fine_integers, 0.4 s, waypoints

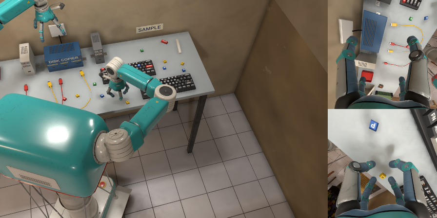R 457 -109 873, 0 0 -100, 59 -81 0, 44, tips 0 -29 123, 28 0 123, 0 29 123, -29 0 123. L 555 256 1121, 0 0 -100, 0 -100 0, 126, tips 0 73 123, 73 0 123, 0 -73 123, -73 0 123. Base. Camera -431 -525 2194, 54 11 -83, 26 -97 5
45695,-10890,87299,29862,9752,78,4415,0,-2898,12301,2845,0,12337,0,2857,12314,-2888,0,12291,55499,25552,112124,31373,11,48,12610,0,7273,12311,7281,0,12307,0,-7280,12308,-7281,0,12308,0,0,0

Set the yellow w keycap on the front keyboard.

45070,-15732,87349,29617,10487,81,4418,0,-2919,12273,2856,0,12331,0,2869,12309,-2823,0,12284,55495,25523,112133,31377,11,48,12610,0,7274,12311,7282,0,12307,0,-7280,12308,-7281,0,12308,0,0,0
